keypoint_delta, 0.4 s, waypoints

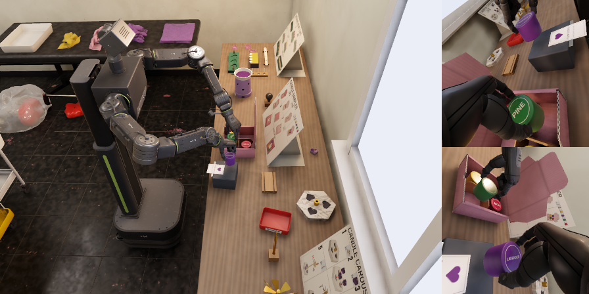R -9 1155 1107, 19 96 -21, 74 0 67, 33, tips 12 8 105, 13 69 106, 5 37 53, -9 36 47, -18 35 43. L 7 1209 1300, -1 100 0, -61 0 79, 32, tips 13 -9 105, 13 -70 106, 5 -38 53, -8 -36 47, -18 -35 43. Base. Camera 1316, -3 70 71, 100 4 0

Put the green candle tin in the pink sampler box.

R500500500511499510489499490t500513499i500487499m500500500r500500500l500500500 L501546501508500488490500513t500488499i501512499m500500500r500501501l500501500 B500500500
